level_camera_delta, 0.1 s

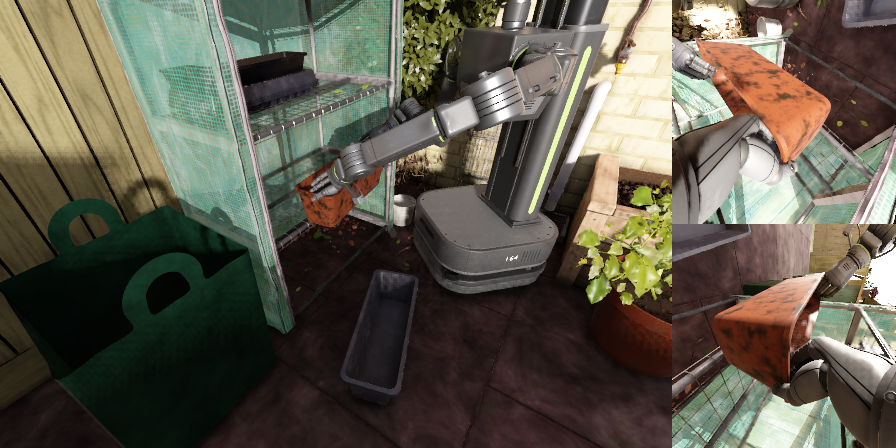R 87 446 1097, -61 66 44, -56 3 -83, 0, tips 13 34 104, 18 46 104, 4 45 106, -10 41 102, -23 43 92. L -74 447 777, -82 56 6, -29 -34 -89, 6, tips 14 -31 104, 18 -51 105, 4 -49 105, -10 -42 101, -23 -46 92. Camera 962, -2 57 82, 100 4 0

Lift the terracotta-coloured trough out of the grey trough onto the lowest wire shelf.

R480500545502507502500t498515494i499493497m500493496r501497499l500500500 L468501550500502503494t500485494i499509497m501509496r500501500
